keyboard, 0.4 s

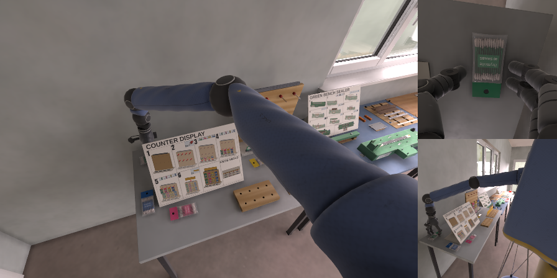R -316 788 665, -4 100 -2, -37 1 93, 69, tips 0 -46 177, 15 45 178, -15 45 179. Base. Camera 1596, 0 71 71, 100 0 0

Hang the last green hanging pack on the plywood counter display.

> f4 s1
